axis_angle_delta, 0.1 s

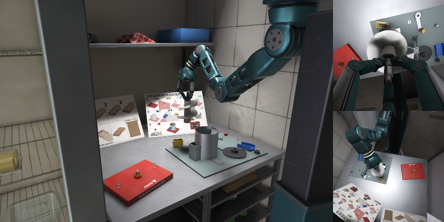R 592 119 322, 0 0 -100, -44 -90 0, 10, tips 0 -14 151, 12 7 152, -11 6 151. Base. Camera -501 546 601, 92 -26 -29, -27 -96 -1

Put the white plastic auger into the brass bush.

position: -2.3 5.3 -0.3; rotation: 0.05 0.01 1.00 1.2; gripper: 0.7; thumb: 0.0 1.8 -1.0; index: -2.4 -1.5 -1.8; middle: 2.2 -1.3 -1.6
